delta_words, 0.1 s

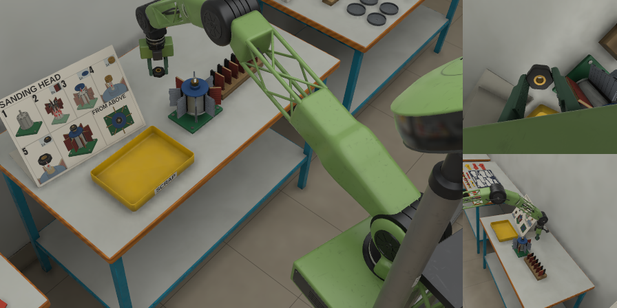R -217 1404 1589, 1 100 -1, 98 0 17, 42. Base. Camera 1506, 2 76 66, 100 -3 0

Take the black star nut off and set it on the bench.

R left 23 down 46 away 17 cw 4 close 12 B500500500
